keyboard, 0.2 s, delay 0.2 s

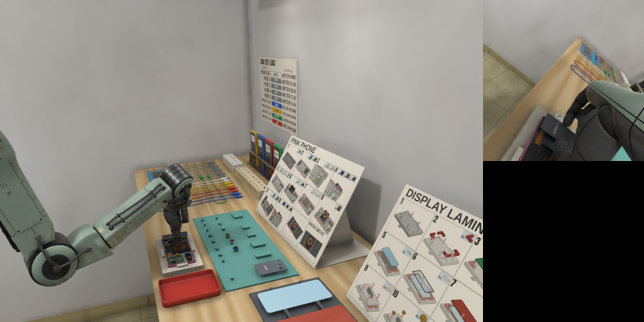R -232 574 1104, 4 100 4, -27 -3 96, 11, tips 23 34 129, 24 77 131, 8 53 78, -13 50 70. Camera 603, -2 29 96, 100 5 0

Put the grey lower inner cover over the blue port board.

> x11
